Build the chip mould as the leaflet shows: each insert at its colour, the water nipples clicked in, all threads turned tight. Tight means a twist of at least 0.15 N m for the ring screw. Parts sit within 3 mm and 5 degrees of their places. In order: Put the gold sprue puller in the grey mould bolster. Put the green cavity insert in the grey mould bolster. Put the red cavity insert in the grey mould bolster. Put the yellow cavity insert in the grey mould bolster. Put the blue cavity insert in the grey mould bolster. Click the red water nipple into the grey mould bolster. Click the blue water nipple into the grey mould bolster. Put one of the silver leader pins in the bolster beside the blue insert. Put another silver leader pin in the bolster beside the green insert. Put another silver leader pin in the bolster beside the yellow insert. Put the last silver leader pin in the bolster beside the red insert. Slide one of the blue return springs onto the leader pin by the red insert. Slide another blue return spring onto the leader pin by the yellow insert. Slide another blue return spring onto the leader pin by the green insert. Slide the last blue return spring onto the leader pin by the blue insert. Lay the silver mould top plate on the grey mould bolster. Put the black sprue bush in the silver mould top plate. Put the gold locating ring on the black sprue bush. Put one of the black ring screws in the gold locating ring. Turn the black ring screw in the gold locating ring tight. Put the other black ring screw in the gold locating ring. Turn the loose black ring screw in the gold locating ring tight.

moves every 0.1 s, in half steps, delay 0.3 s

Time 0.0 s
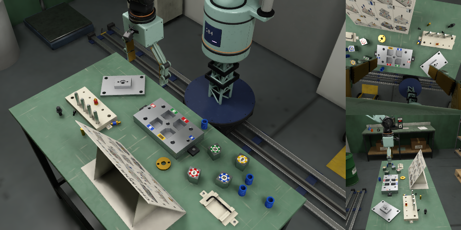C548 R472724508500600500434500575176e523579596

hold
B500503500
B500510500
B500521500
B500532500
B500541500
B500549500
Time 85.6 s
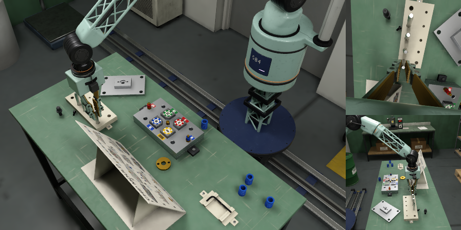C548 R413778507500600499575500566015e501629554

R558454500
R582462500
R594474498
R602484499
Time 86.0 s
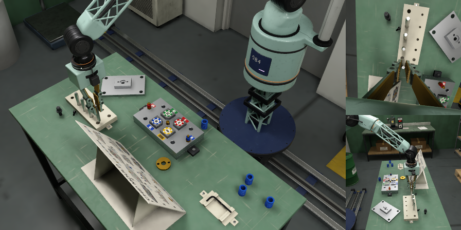C548 R419769507500600499575501566015e507620556

R602486499
R602490499
R600494500
R595500500
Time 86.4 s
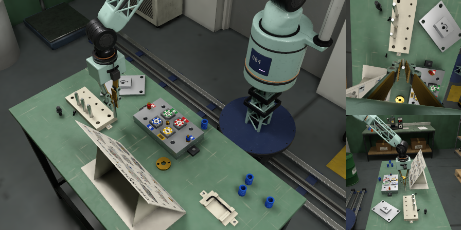C548 R440765507498600499575502566015e519605556

R584504499
R564510499
R542512498
R522514498
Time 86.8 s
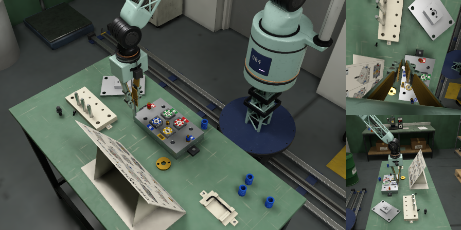C548 R460765508498600499575502567015e529596555

R510512499
R504508502
R500506502
R500502500
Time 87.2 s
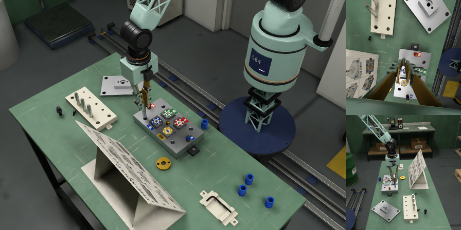C548 R466767507500600500575500566015e531595553

hold
hold
hold
hold
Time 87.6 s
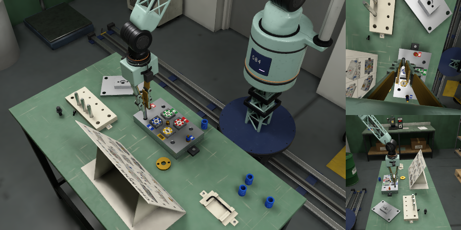C548 R466768507501600499575500566015e530596553

R498502502
R498506504
R498510502
R500510500
R500512500
R500512500
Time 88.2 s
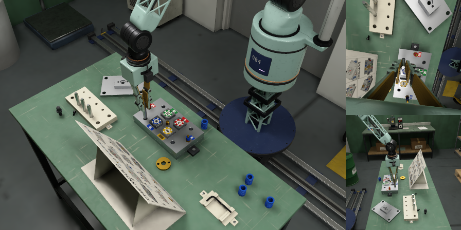C548 R466769508501600499575500566015e530596553

R500510500
R500510500
R500510500
R500512500
